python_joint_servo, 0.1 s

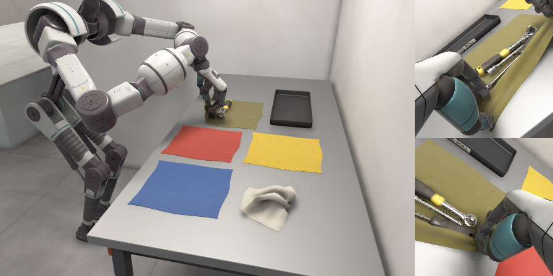R joints 85 39 -49 109 51 -100 49, 725 -149 925, -26 0 -96, 96 2 -26, 0, tips 23 57 150, 32 67 154, 6 65 153. L joints 101 51 -84 127 35 -73 72, 667 96 884, 10 -3 -99, -98 18 -10, 31, tips 21 -31 153, 30 -82 155, 6 -83 155. Torso joints 405. Base. Camera 1040 -1446 1435, -22 87 -44, 97 24 0
right.servo_j([1.484, 0.678, -0.849, 1.896, 0.889, -1.748, 0.861])
right.gripper.move(0.000)
right.move_thumb(0.023, 0.057, 0.150)
right.move_index(0.032, 0.067, 0.154)
right.move_middle(0.006, 0.065, 0.153)
left.servo_j([1.761, 0.892, -1.475, 2.216, 0.612, -1.269, 1.251])
left.gripper.move(0.031)
left.move_thumb(0.021, -0.031, 0.153)
left.move_index(0.030, -0.082, 0.155)
left.move_middle(0.006, -0.083, 0.155)
torso.move(0.405)
base.move(0.000, 0.000, 0.000)

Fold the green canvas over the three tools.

right.servo_j([1.484, 0.677, -0.849, 1.896, 0.890, -1.747, 0.861])
right.move_thumb(0.025, 0.080, 0.138)
right.move_index(0.029, 0.048, 0.145)
right.move_middle(0.007, 0.059, 0.149)
left.servo_j([1.760, 0.887, -1.474, 2.206, 0.609, -1.265, 1.249])
left.gripper.move(0.041)
left.move_thumb(0.022, -0.024, 0.153)
left.move_index(0.030, -0.087, 0.155)
left.move_middle(0.006, -0.088, 0.155)
